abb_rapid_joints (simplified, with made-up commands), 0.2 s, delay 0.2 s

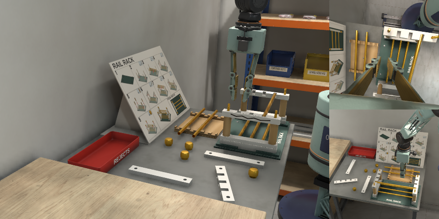R joints 24 20 125 -2 34 -44, 552 -241 937, 1 -2 -100, -36 93 -2, 27. Torso joints 14. Base. Camera 1700 452 1316, -69 -65 -32, -69 72 3
MoveAbsJ [24.2,20.0,125.4,-1.6,33.6,-43.8], v10, fine, tool0;
g_MoveTo 26.9;
Set_torso [14.2];
Set_base [0.0,0.0,0.0];

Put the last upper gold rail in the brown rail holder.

MoveAbsJ [17.4,14.2,130.1,-0.2,35.8,-38.1], v300, fine, tool0;
Set_base [0.0,0.2,0.0];
